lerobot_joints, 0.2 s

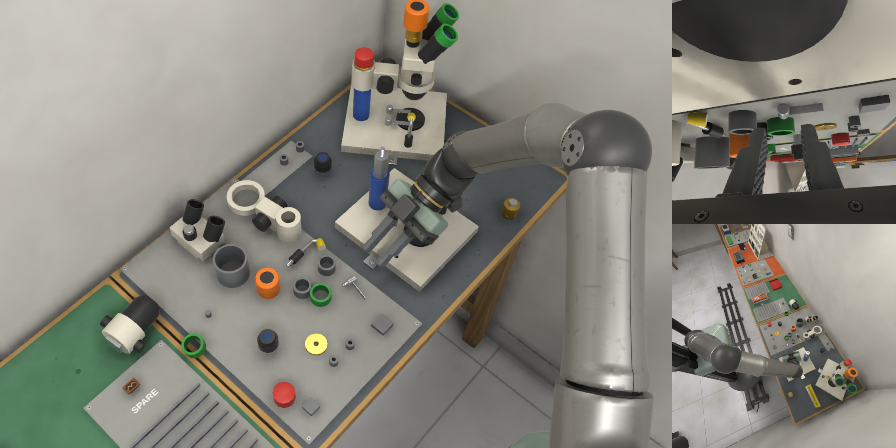R joints 54 56 21 93 31 64 41, 503 -186 49, 15 77 -61, -98 20 0, 27. Torso joints 507. Base. Camera 113 361 1118, 37 -42 -83, -74 -67 1
{"j1.pos": 54.4, "j2.pos": 56.1, "j3.pos": 20.6, "j4.pos": 92.8, "j5.pos": 31.1, "j6.pos": 64.1, "j7.pos": 41.2, "grip.pos": 24, "t1.pos": 506.7, "forward.pos": 0.0, "left.pos": 0.0, "turn_left.pos": 0.0}

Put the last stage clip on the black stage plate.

{"j1.pos": 52.8, "j2.pos": 57.5, "j3.pos": 21.2, "j4.pos": 94.5, "j5.pos": 32.2, "j6.pos": 60.4, "j7.pos": 40.5, "grip.pos": 24, "t1.pos": 506.7, "forward.pos": 0.0, "left.pos": -0.1, "turn_left.pos": 0.0}
